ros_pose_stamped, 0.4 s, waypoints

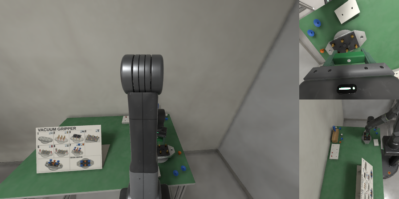R 382 -100 1010, 0 0 -100, 33 95 0, 75. Base. Camera -79 -8 1601, 87 -7 -49, -8 -100 0
pose: {position: {x: 0.3816, y: -0.0997, z: 1.0101}, orientation: {x: -0.165, y: -0.986, z: -0.002, w: 0.001}}
gripper: {position: 0.0751}
base: {forward: 0.0000, left: 0.0000, turn_left: 0.000}

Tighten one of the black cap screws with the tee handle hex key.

pose: {position: {x: 0.3826, y: -0.0970, z: 1.0038}, orientation: {x: -0.167, y: -0.986, z: -0.002, w: 0.001}}
gripper: {position: 0.0654}
base: {forward: 0.0000, left: -0.0004, turn_left: 0.000}
